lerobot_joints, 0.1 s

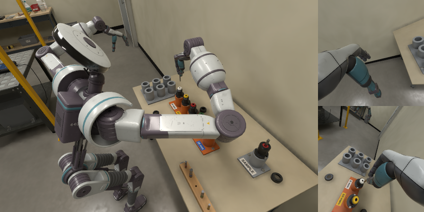R joints 112 49 -60 115 96 -75 -1, 645 -77 316, -1 3 -100, 39 92 3, 0, tips 22 45 153, 25 68 155, 9 56 79. L joints 95 96 -46 110 89 -70 16, 603 587 330, 0 0 -100, -100 0 0, 119, tips 22 14 152, 30 -130 154, 6 -130 154. Torso joints 385. Camera -47 -740 916, 44 59 -68, 74 -66 -10
{"right_j1.pos": 111.9, "right_j2.pos": 48.9, "right_j3.pos": -60.5, "right_j4.pos": 114.8, "right_j5.pos": 96.1, "right_j6.pos": -74.6, "right_j7.pos": -1.2, "right_grip.pos": 0, "right_thumb_x.pos": 21.7, "right_thumb_y.pos": 44.7, "right_thumb_z.pos": 153.0, "right_index_x.pos": 25.0, "right_index_y.pos": 67.7, "right_index_z.pos": 155.1, "right_middle_x.pos": 8.7, "right_middle_y.pos": 55.6, "right_middle_z.pos": 79.1, "left_j1.pos": 94.8, "left_j2.pos": 96.1, "left_j3.pos": -46.3, "left_j4.pos": 109.8, "left_j5.pos": 88.6, "left_j6.pos": -70.1, "left_j7.pos": 16.3, "left_grip.pos": 100, "left_thumb_x.pos": 21.6, "left_thumb_y.pos": 13.5, "left_thumb_z.pos": 151.9, "left_index_x.pos": 29.9, "left_index_y.pos": -129.7, "left_index_z.pos": 153.6, "left_middle_x.pos": 5.8, "left_middle_y.pos": -130.2, "left_middle_z.pos": 154.5, "t1.pos": 385.3}

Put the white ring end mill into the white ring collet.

{"right_j1.pos": 112.0, "right_j2.pos": 45.7, "right_j3.pos": -62.3, "right_j4.pos": 113.8, "right_j5.pos": 89.2, "right_j6.pos": -72.6, "right_j7.pos": 6.3, "right_grip.pos": 0, "right_thumb_x.pos": 24.0, "right_thumb_y.pos": 53.7, "right_thumb_z.pos": 150.6, "right_index_x.pos": 26.6, "right_index_y.pos": 58.6, "right_index_z.pos": 152.0, "right_middle_x.pos": 8.7, "right_middle_y.pos": 54.8, "right_middle_z.pos": 79.7, "left_j1.pos": 94.9, "left_j2.pos": 96.2, "left_j3.pos": -46.3, "left_j4.pos": 109.9, "left_j5.pos": 88.6, "left_j6.pos": -70.0, "left_j7.pos": 16.4, "left_grip.pos": 100, "left_thumb_x.pos": 21.6, "left_thumb_y.pos": 13.5, "left_thumb_z.pos": 151.9, "left_index_x.pos": 29.9, "left_index_y.pos": -129.7, "left_index_z.pos": 153.6, "left_middle_x.pos": 5.8, "left_middle_y.pos": -130.2, "left_middle_z.pos": 154.5, "t1.pos": 385.4}
